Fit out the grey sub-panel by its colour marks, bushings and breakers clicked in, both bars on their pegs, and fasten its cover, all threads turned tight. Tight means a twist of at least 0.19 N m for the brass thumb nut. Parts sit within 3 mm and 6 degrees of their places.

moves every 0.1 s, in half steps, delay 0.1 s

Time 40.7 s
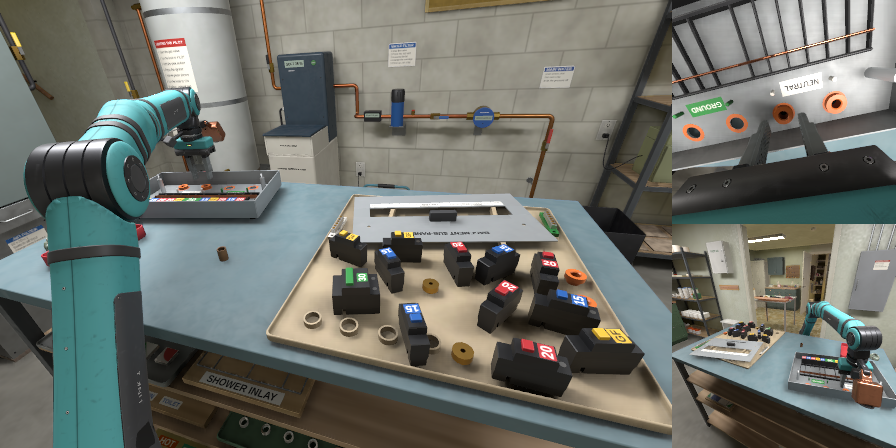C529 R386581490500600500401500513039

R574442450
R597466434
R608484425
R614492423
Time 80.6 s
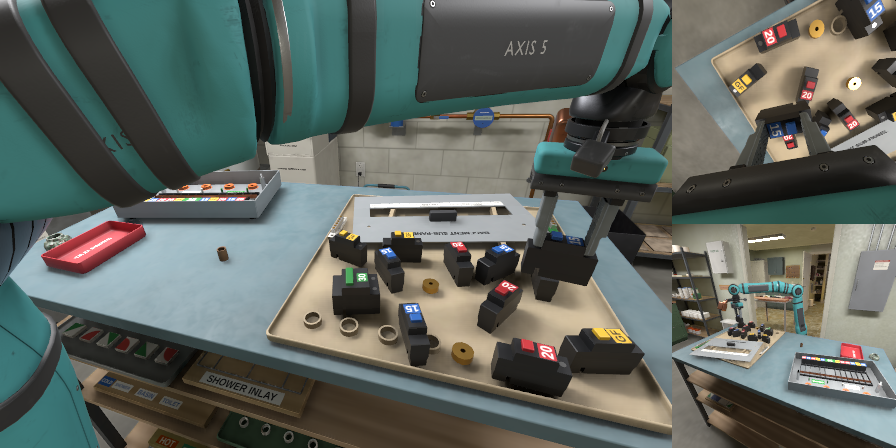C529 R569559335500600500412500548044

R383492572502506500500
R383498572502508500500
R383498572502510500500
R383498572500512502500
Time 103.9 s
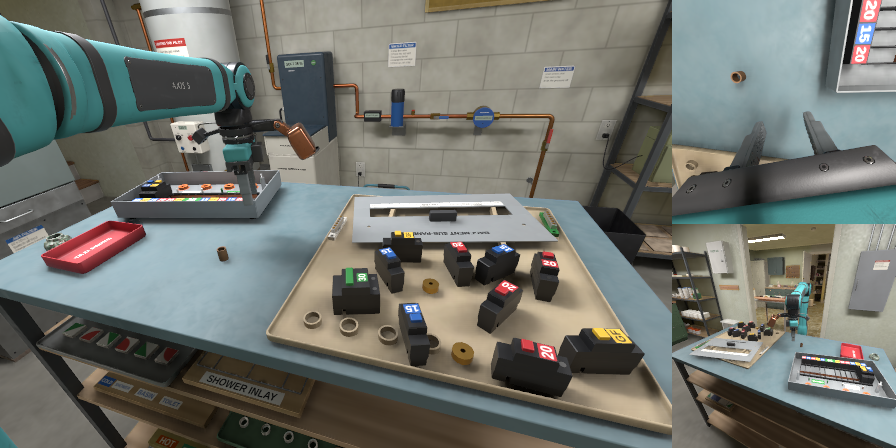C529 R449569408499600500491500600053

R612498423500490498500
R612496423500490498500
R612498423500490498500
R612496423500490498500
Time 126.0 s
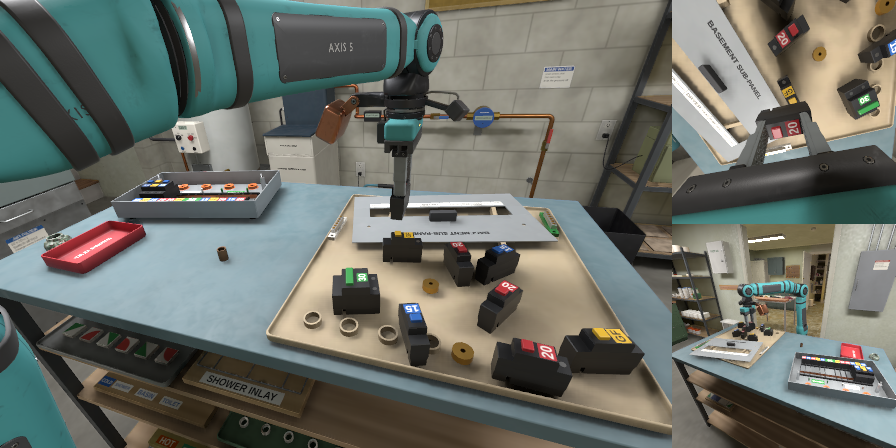C529 R525557384501600500464500407044

R379498566500494502500
R381498566500494502500
R381498564502494502500
R381498564502492502500
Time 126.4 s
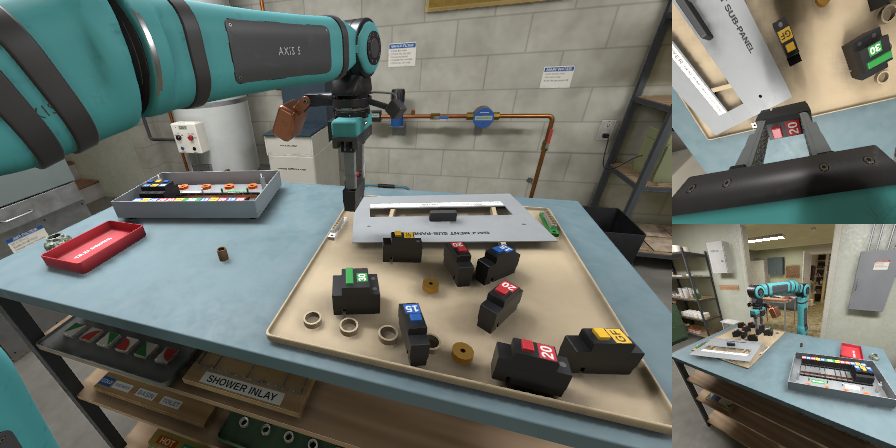C529 R503557396500600499467499406044

R379498564502492502500
R379498566500492502500
R379498566500492500500
R381498564500492500500
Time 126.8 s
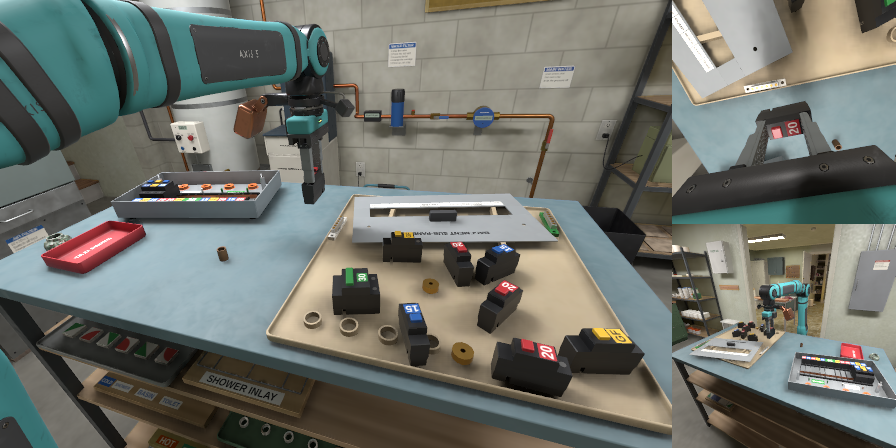C529 R482557407500600499472500404044

R381498564502492502500
R381498564502492502500
R381498566500492502500
R381498566500492502500
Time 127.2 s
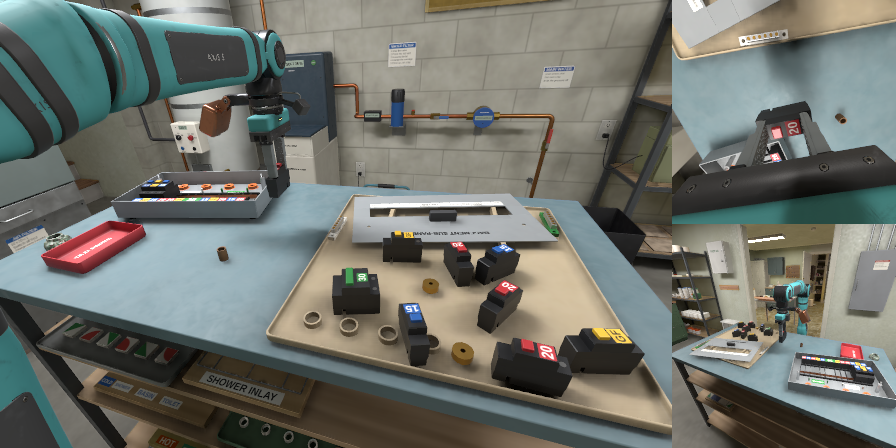C529 R461557419501600500476500403044

R381498566500492502500
R381498564502492502500
R381496564
R381496564500494502500
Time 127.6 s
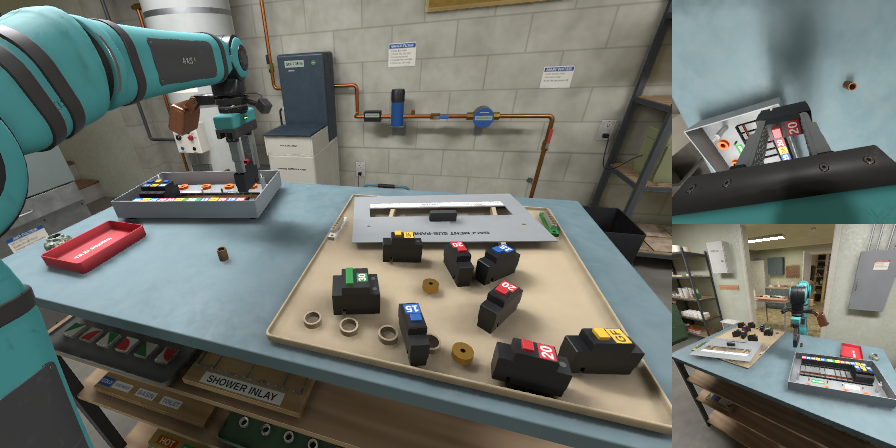C529 R439557430500600500481500402044

R381498564500494500500
R381500564500494500500
R381498564
R383496564502496502500
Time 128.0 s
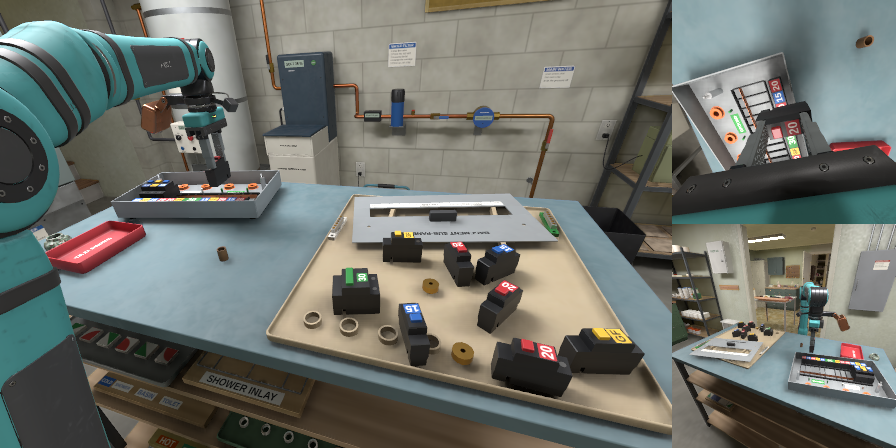C529 R418557442501600499484500401044

R383498564
R383498564500496502500
R383500564
R383504564
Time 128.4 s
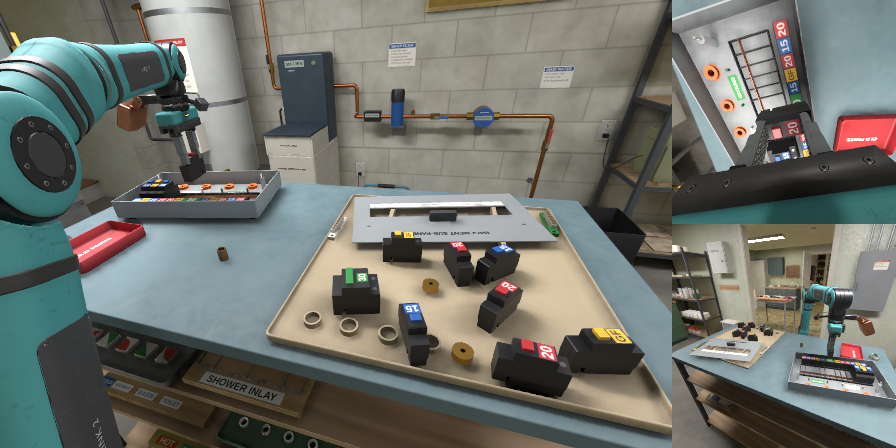C529 R397557454500600500486500401044

R390512557500498500500
R402518550
R431524536502498502500
R458524521
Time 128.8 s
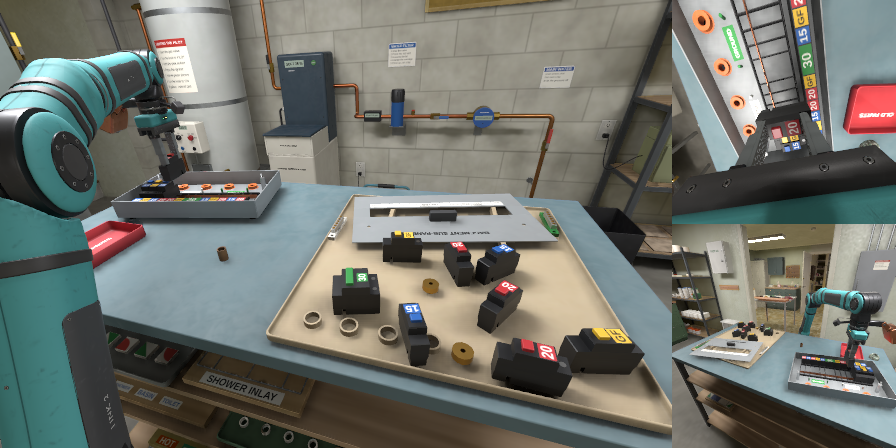C529 R377560464501600499487499401044

R485516507
hold
hold
hold
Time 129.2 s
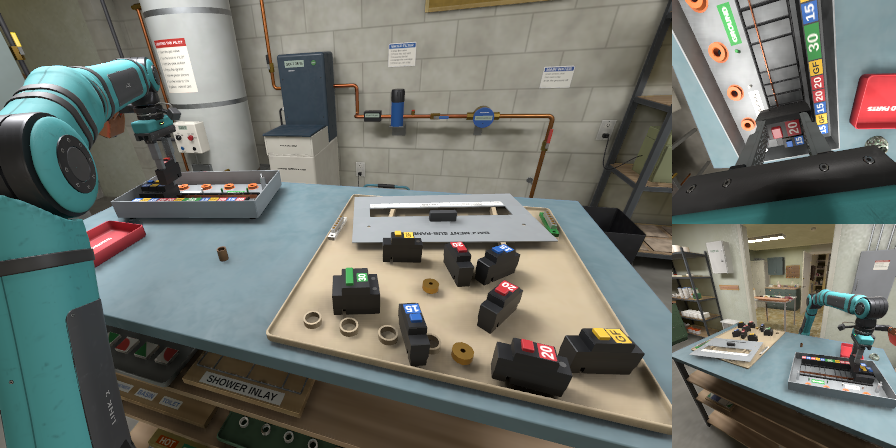C529 R374563466500600500487500401044

hold
hold
R502496496
R502496494
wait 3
R504510496
R506524494
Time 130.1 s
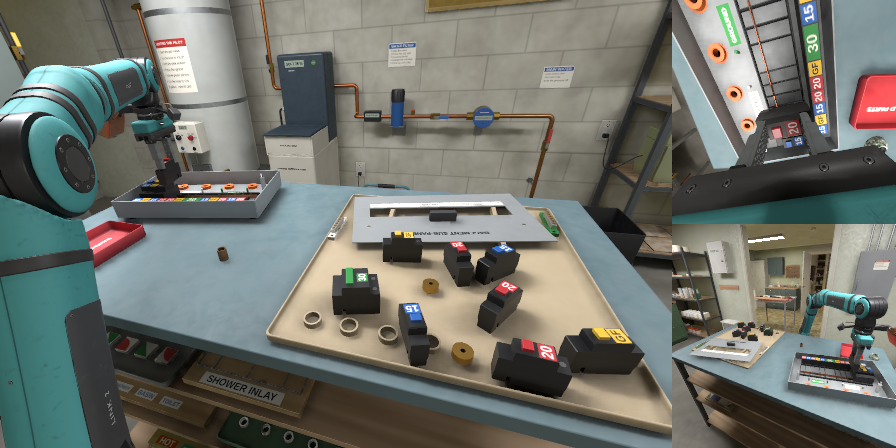C529 R374563466500600500487500401044

R506548494
R502562494
R500562496
R498550498
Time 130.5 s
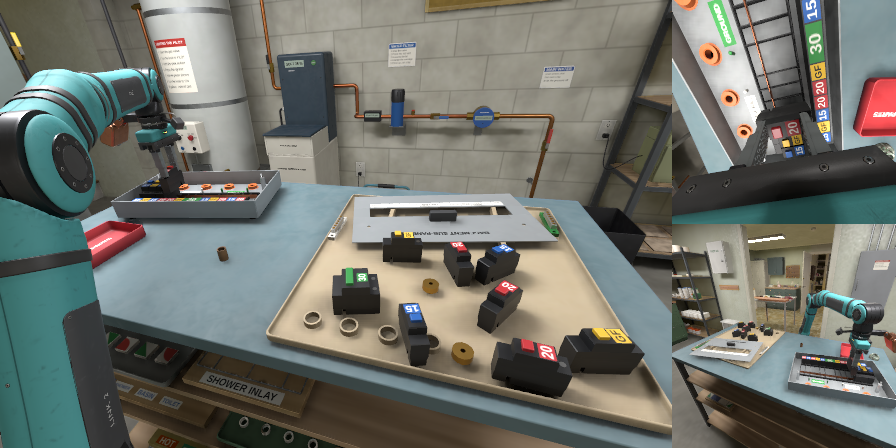C529 R375571465500600500487500401044

R498534498
R500528498
R500530496
R502532496
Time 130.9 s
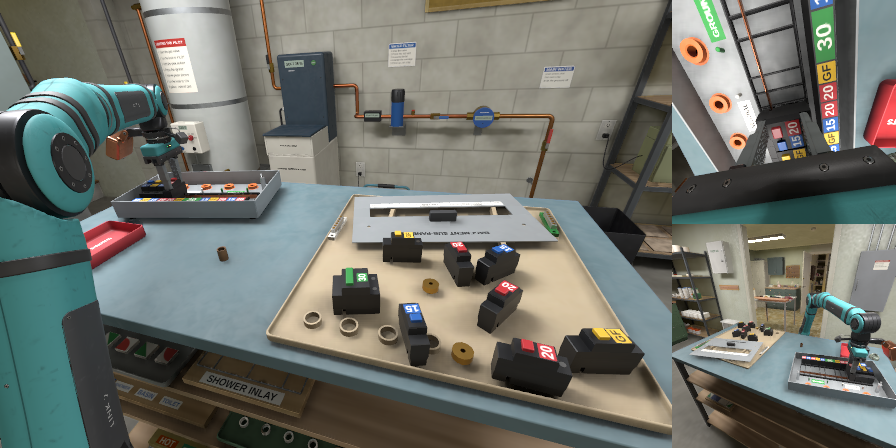C529 R375579465500600500487500401044

R500538498
R500546498
R500548500496500498500
R500544498
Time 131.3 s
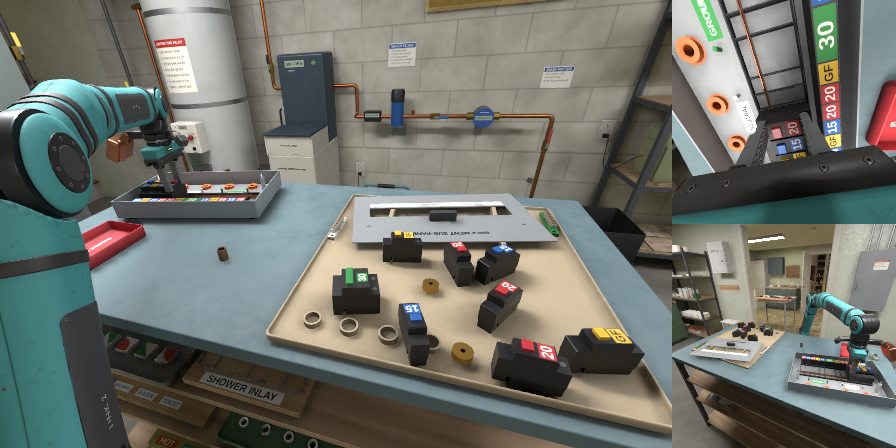C529 R375580465500600501487501401044

R500530500
R500514498
R500502498
R500492498
hold
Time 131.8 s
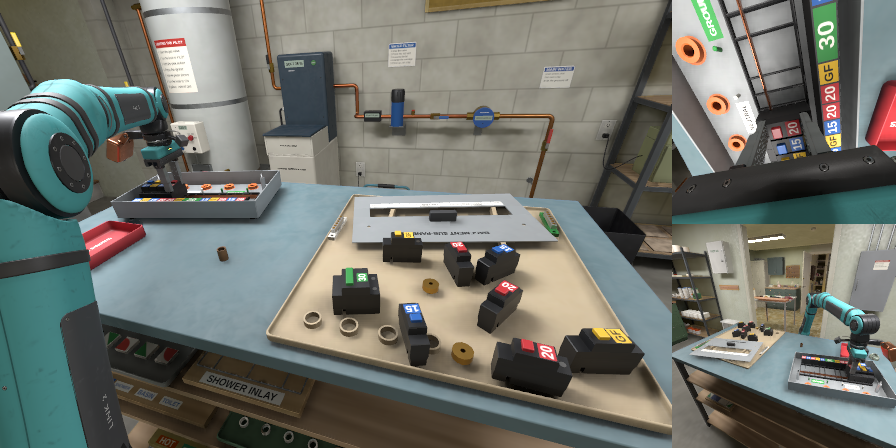C529 R375580465500600501487501401044

R502490498
hold
hold
R502492496498500500510
R500492496498500500509
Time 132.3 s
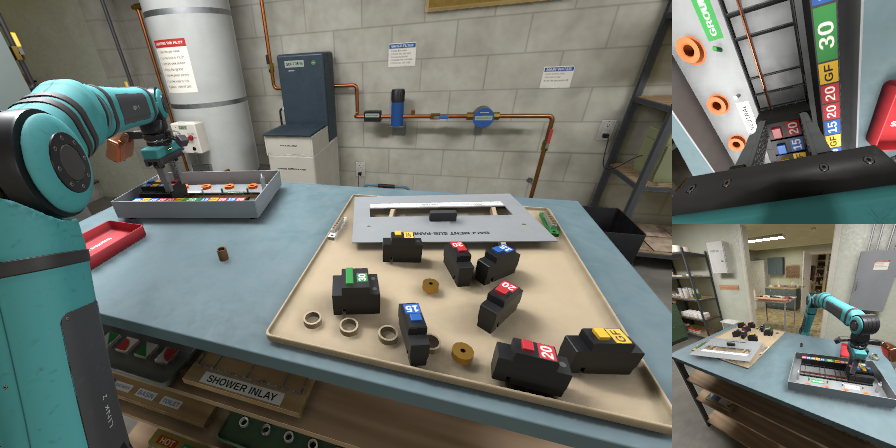C529 R375580465500600501487501401045

hold
R500496498
R502484498
R502464496
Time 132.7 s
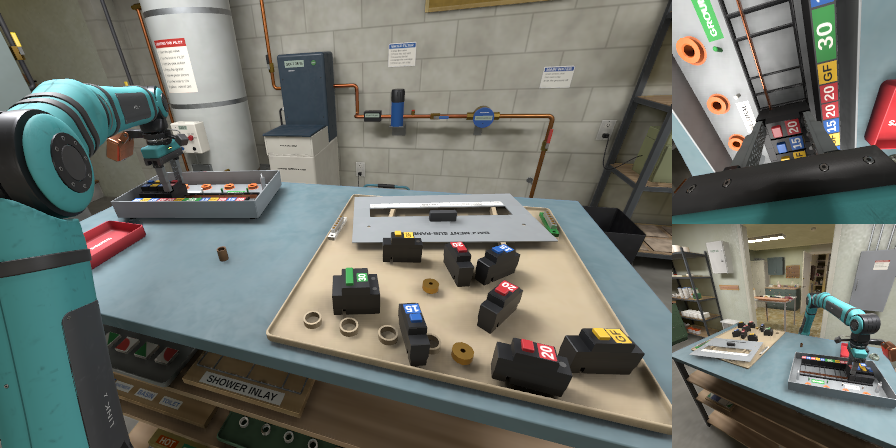C529 R375580465499600500487500401053

R517448485
R543444466
R574452446
R595466430500502500500
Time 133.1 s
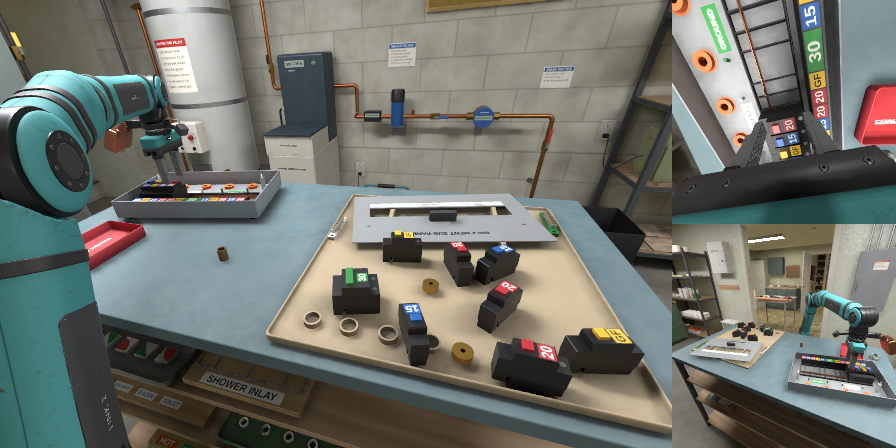C529 R379572462500600500487500401053

R604482421500504498500
R608492419500506498500
R608496419500508498500
R608498419500508500500
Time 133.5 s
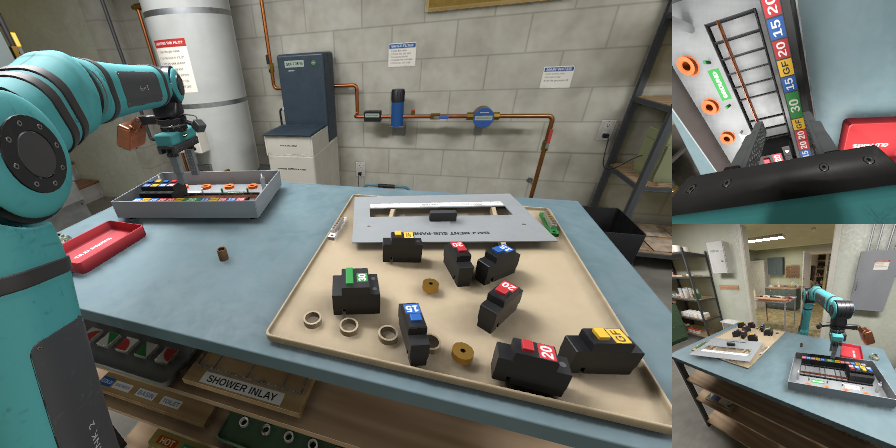C529 R397569449500600500485500401053

R608498419500510500500
R608496419500510500500
R608496419500512500500
R608496421500512498500
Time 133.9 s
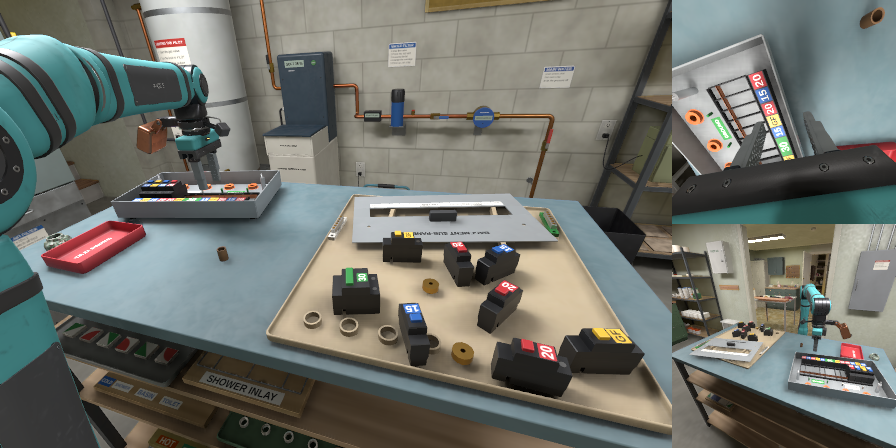C529 R417569435499600500479500402053

R608498419500514498500
R610496419500516498500
R610496419500518500500
R610496421500518500500
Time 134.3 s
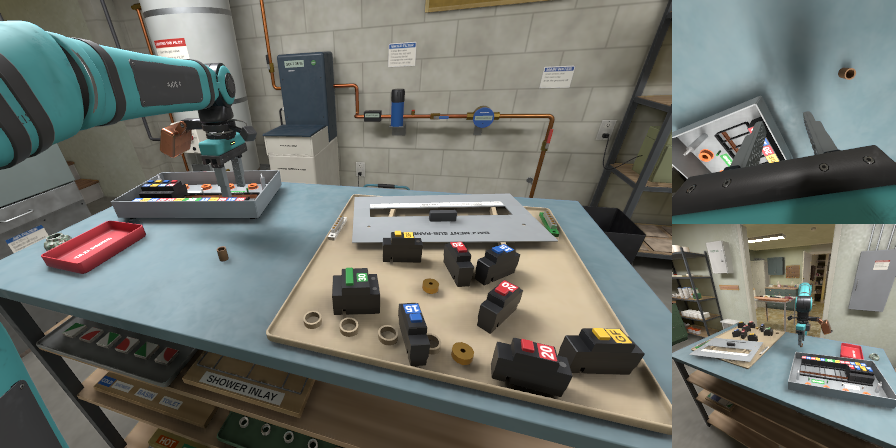C529 R436569421500600500470500404053

R608498421500520498500
R608498419500520498500
R608496419500522498500
R608496419500524498500
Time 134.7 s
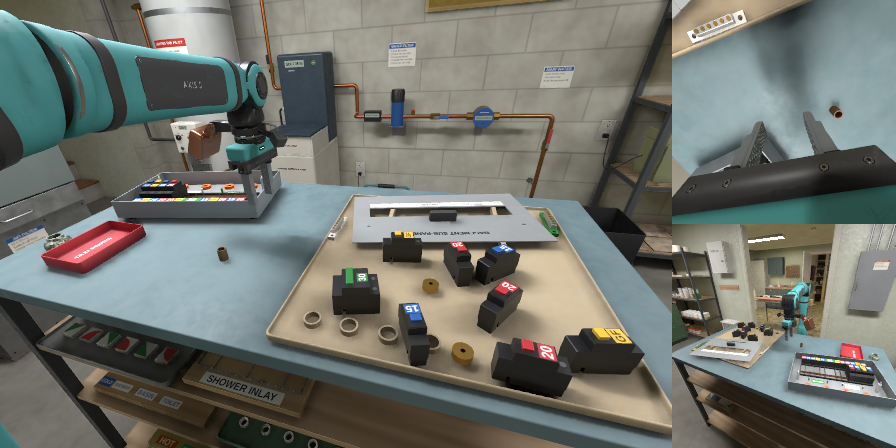C529 R456569408499600500459500409053

R610496421498524498500
R610498421498524498500
R610498421498524500500
R608498419500524498500
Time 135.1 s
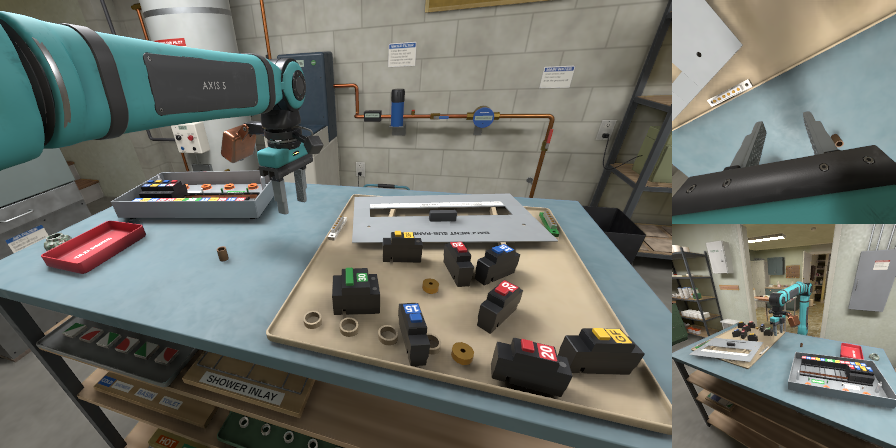C529 R475569394499600500446500416053

R608496419500522498500
R608496419500522498500
R610498421500520498500
R610498421500518498500
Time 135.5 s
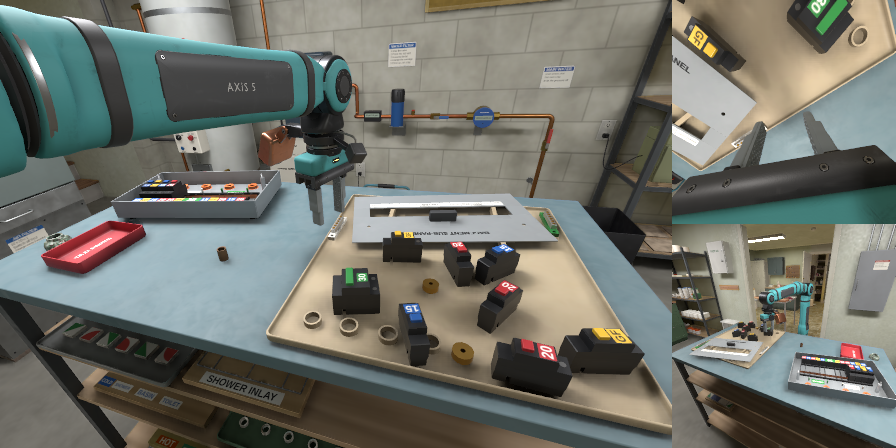C529 R495569380499600500435500424053

R610498421498516498500
R610496421498516498500
R610498421498514498500
R610498421500514498500
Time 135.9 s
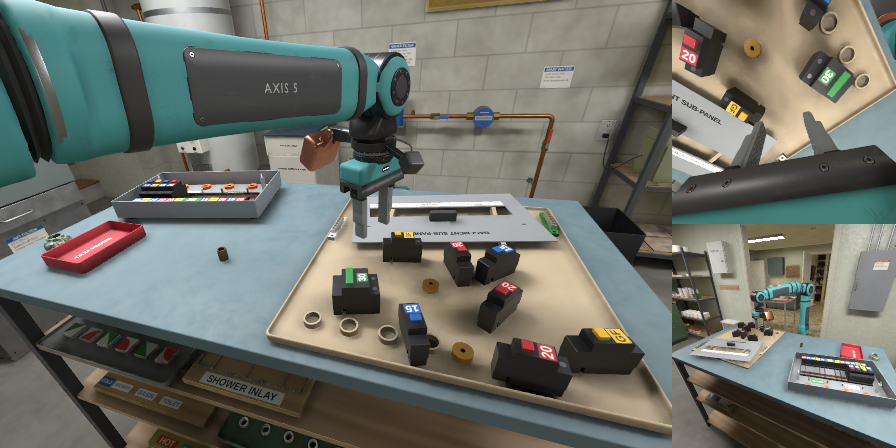C529 R514569366499600500427500431053

R608498421500512498500
R610498421500510498500
R608498421498508498500
R610500423498508500500
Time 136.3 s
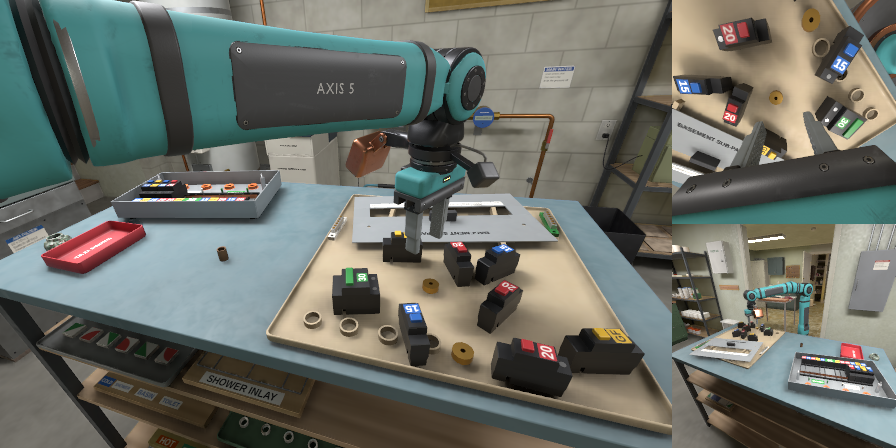C529 R534569352500600501423500437053

R606506425498508500500
R599512430
R580518443498504498500
R553522462
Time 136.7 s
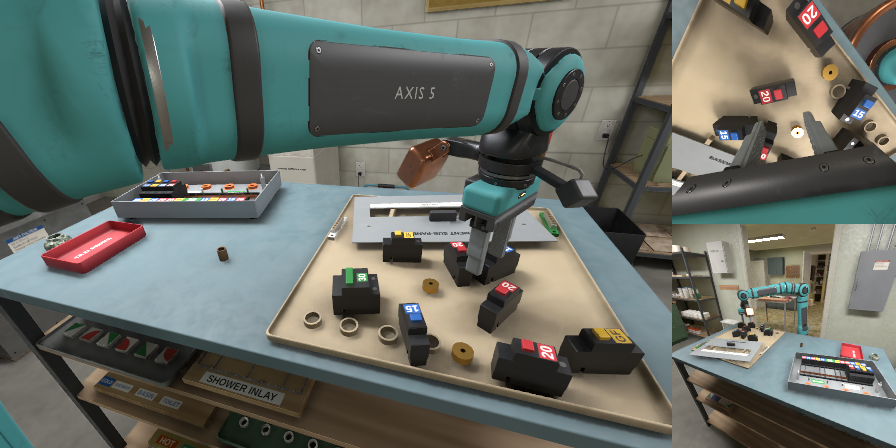C529 R552570339499600500420499440053

R526520480
R509510491500500498500
hold
hold
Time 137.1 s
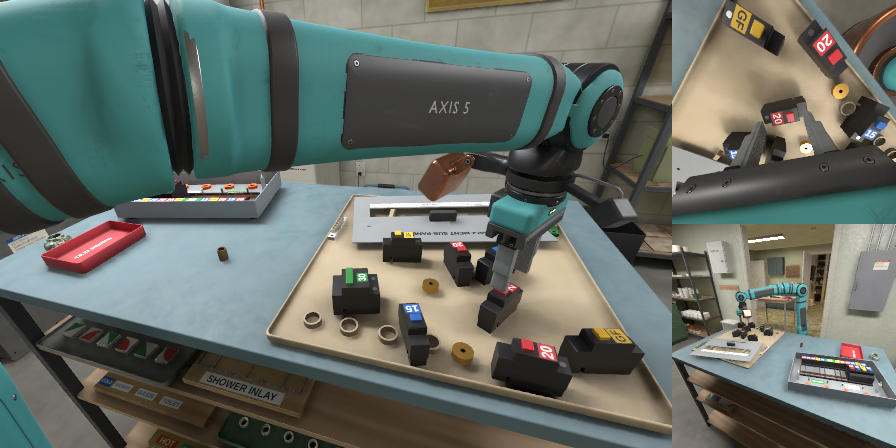C529 R558574335500600500420500440053

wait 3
R496498504
R494498504
hold
hold
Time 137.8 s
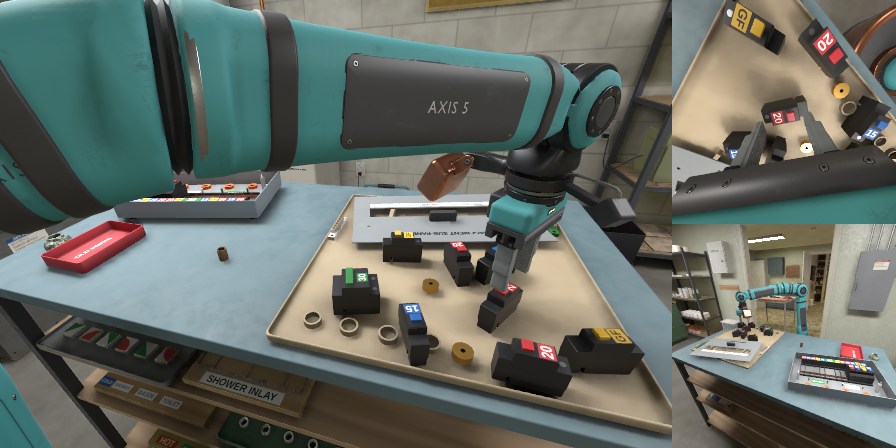C529 R558574336500600500420500440053

hold
R496518500
R496538500
R496548500
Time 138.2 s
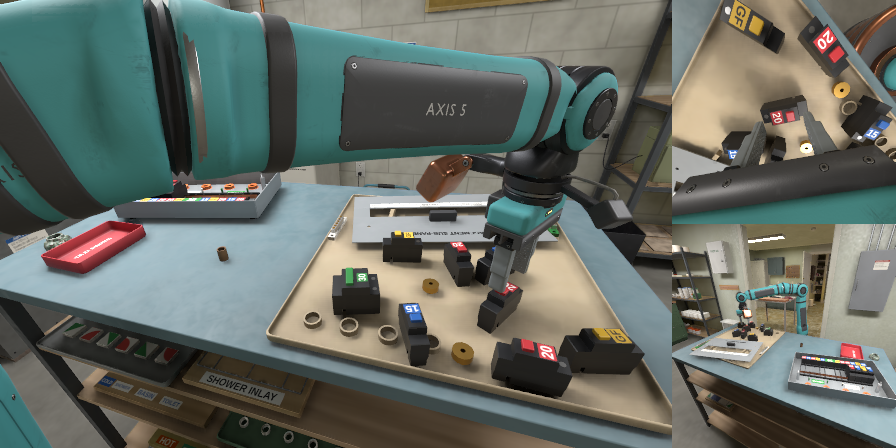C529 R557576336500600500420500440053

R498540500
R498524498
hold
hold
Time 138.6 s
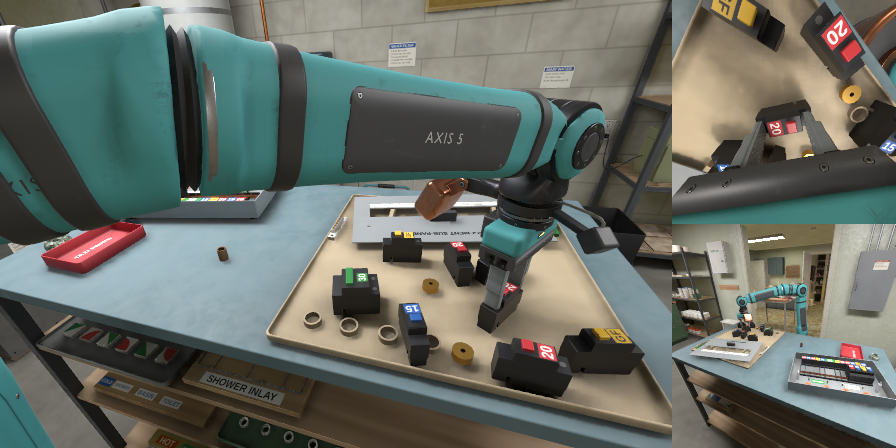C529 R557583336500600500420500440053

R496498500500502500460
R496498500500502500460
R498498500500500500460
R498498500500500500490
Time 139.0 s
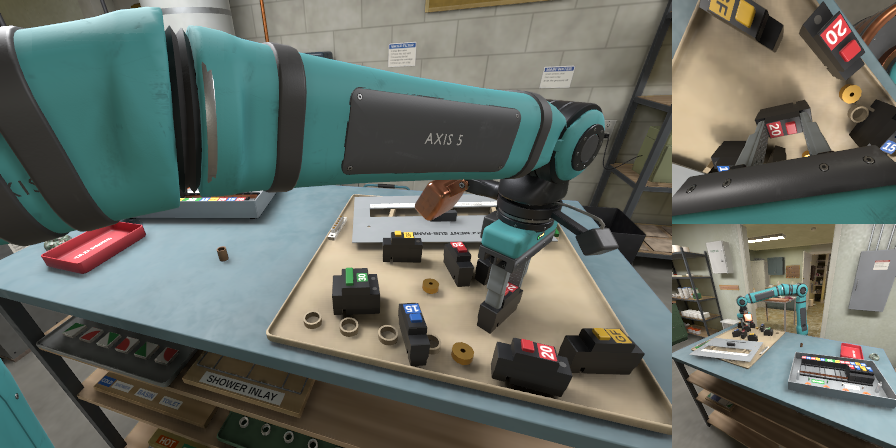C529 R557583336500600500419500441044

R498498500500500500490
R498498500500500500490
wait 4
R498476500
R498448500
R496410500
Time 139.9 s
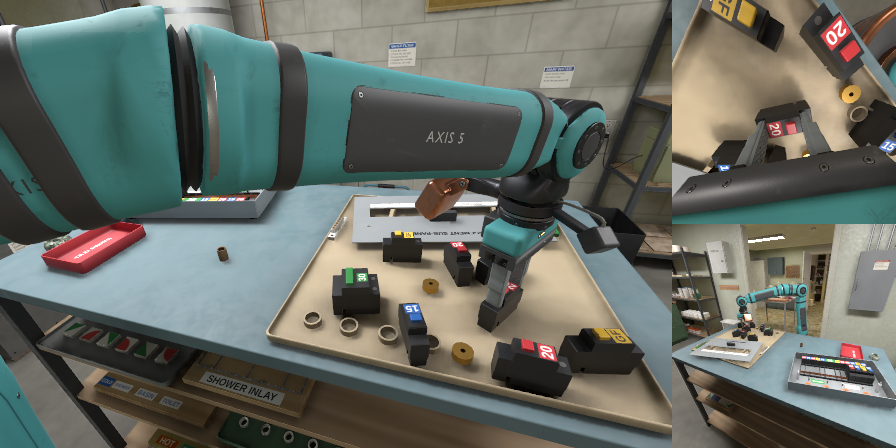C529 R557581336499600500419499441044

R490386505
R468388523500504500500
R439406543500508500500
R411440563500514500500
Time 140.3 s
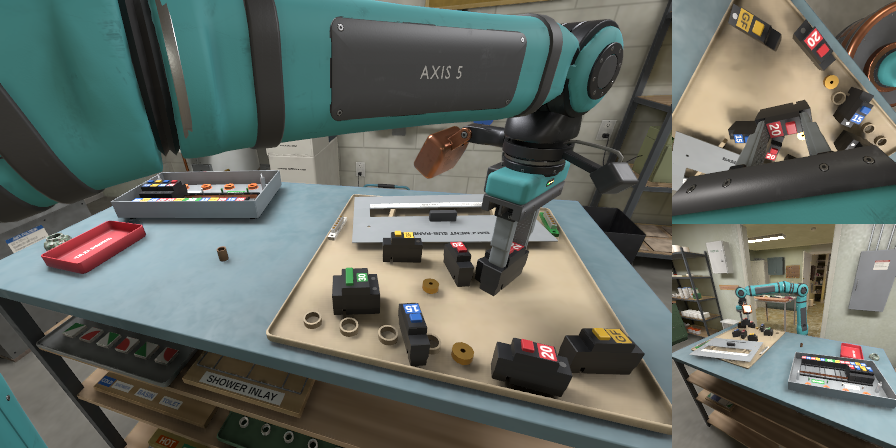C529 R554563338499600500419499442044

R395466573500518498500
R390486579500526500500
R388494581502534500500
R386498581502540500500
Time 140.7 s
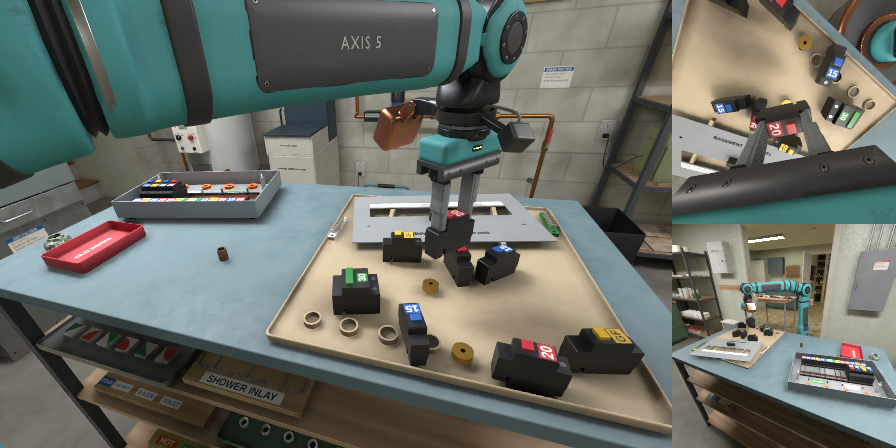C529 R537557351500600499412500453044

R386498581502544500500
R386498581502546500500
R388500583502548502500
R386498581502548502500
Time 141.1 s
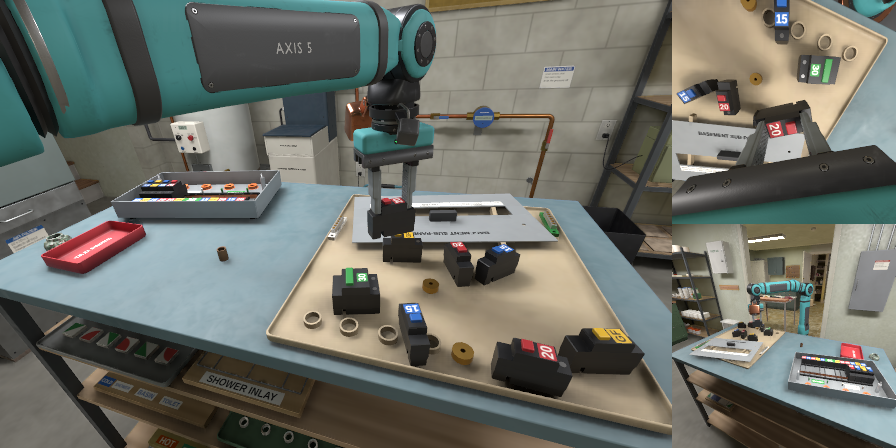C529 R517557365500600499402500478044

R386498581502548502500
R386498581500546500500
R386500581500546500500
R386500583500546500500
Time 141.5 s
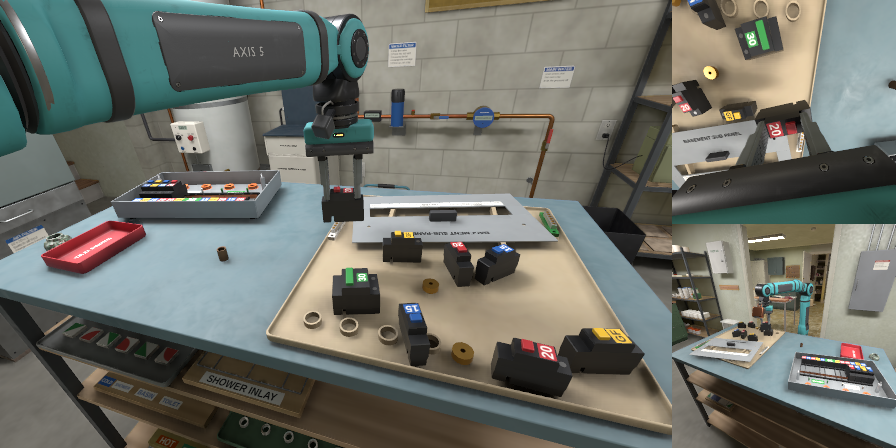C529 R497557380500600499400500507044

R388500581502548502500
R388498581502548502500
R388498581502548500500
R386498581502548500500
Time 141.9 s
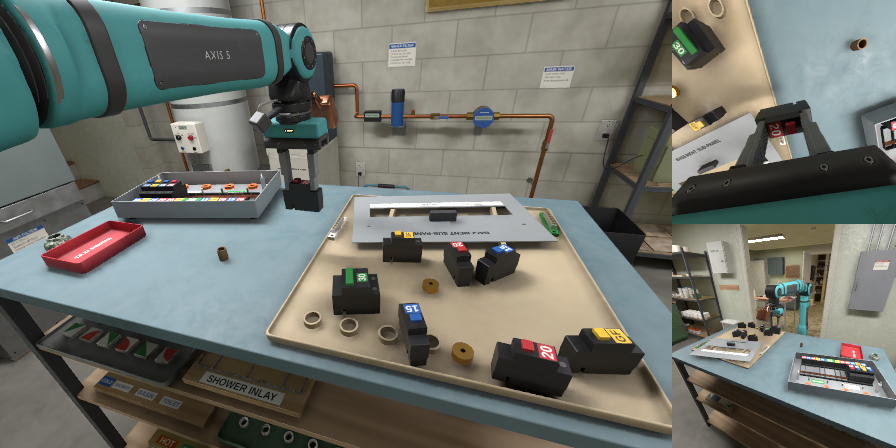C529 R477557394500600499407500536044

R386500583500546500500
R388500581500546502500
R388500581500546502500
R388500581502548502500
